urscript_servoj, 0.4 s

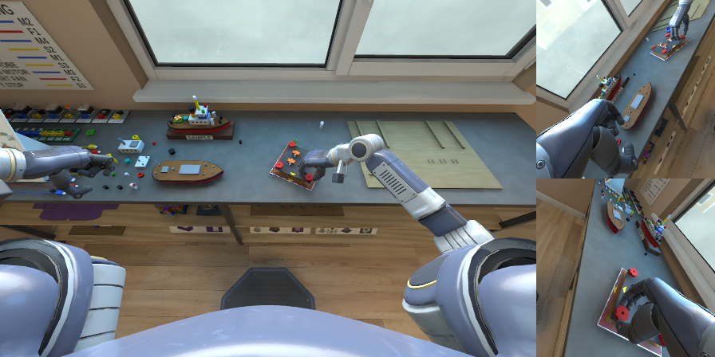R joints 59 53 -86 92 72 -63 -32, 482 -155 52, 0 -1 -100, 52 85 -1, 23, tips 14 29 124, 23 67 125, 6 66 125, -10 40 60, -21 40 55. L joints 102 64 -59 106 92 -94 -31, 344 420 232, 0 -1 -100, -88 48 0, 21, tips 17 -22 107, 17 -72 108, 6 -43 74, -10 -40 66, -21 -39 60. Torso joints 564. Base. Head 0 57. Camera 102 1 632, 54 0 -84, 0 -100 0
servoj([1.0254, 0.9300, -1.5008, 1.6141, 1.2492, -1.0910, -0.5498]) # right
rq_move(193) # right
set_thumb([0.014, 0.029, 0.124]) # right
set_index([0.023, 0.067, 0.125]) # right
set_middle([0.006, 0.066, 0.125]) # right
set_ring([-0.010, 0.040, 0.060]) # right
set_little([-0.021, 0.040, 0.055]) # right
servoj([1.7830, 1.1148, -1.0273, 1.8532, 1.5994, -1.6381, -0.5404]) # left
rq_move(201) # left
set_thumb([0.017, -0.022, 0.107]) # left
set_index([0.017, -0.072, 0.108]) # left
set_middle([0.006, -0.043, 0.074]) # left
set_ring([-0.010, -0.040, 0.066]) # left
set_little([-0.021, -0.039, 0.060]) # left
set_torso([0.564])
set_base([0.000, 0.000, 0.0000])
set_head([-0.0002, 1.0004])

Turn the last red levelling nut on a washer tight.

servoj([1.0393, 0.6885, -1.5289, 1.8564, 0.4195, -1.2399, 0.4908]) # right
rq_move(233) # right
set_thumb([0.016, 0.037, 0.122]) # right
set_index([0.023, 0.063, 0.124]) # right
set_middle([0.006, 0.061, 0.123]) # right
set_ring([-0.010, 0.041, 0.057]) # right
set_little([-0.021, 0.041, 0.053]) # right
servoj([1.7816, 1.1149, -1.0284, 1.8513, 1.5979, -1.6370, -0.5410]) # left
rq_move(200) # left
set_middle([0.006, -0.043, 0.075]) # left
set_ring([-0.010, -0.041, 0.067]) # left
set_little([-0.021, -0.038, 0.059]) # left
